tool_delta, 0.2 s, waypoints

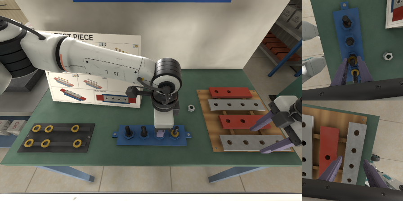R 383 448 171, 0 100 0, 0 0 -100, 68. L 32 450 210, 0 100 0, 1 0 100, 29. Base. Head 0 53. Camera 1306, 0 80 61, 100 0 0

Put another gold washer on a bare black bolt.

R500500500 L500500521500500500471
